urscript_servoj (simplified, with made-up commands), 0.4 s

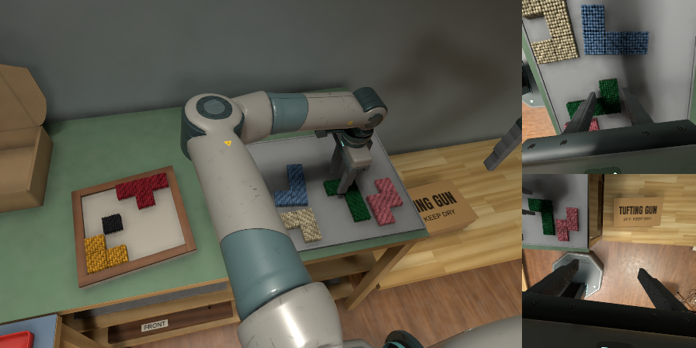R joints 100 58 -76 128 -72 104 -108, 449 -288 268, 0 0 -100, 0 -100 0, 128. L joints 90 19 -100 99 -92 80 -6, 581 26 59, 0 0 -100, 100 8 0, 56. Torso joints 630. Base. Camera 78 331 813, 58 -11 -81, -13 -99 4
right: servoj([1.7475, 1.0173, -1.3300, 2.2314, -1.2538, 1.8144, -1.8774])
right: rq_move(0)
left: servoj([1.5713, 0.3279, -1.7498, 1.7208, -1.6046, 1.3918, -0.0973])
left: rq_move(144)
set_torso([0.630])
set_base([0.000, 0.000, 0.0000])

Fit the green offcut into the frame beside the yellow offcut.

left: servoj([1.5477, 0.3256, -1.7618, 1.7093, -1.6278, 1.3744, -0.1017])
set_base([0.000, 0.000, 0.0002])
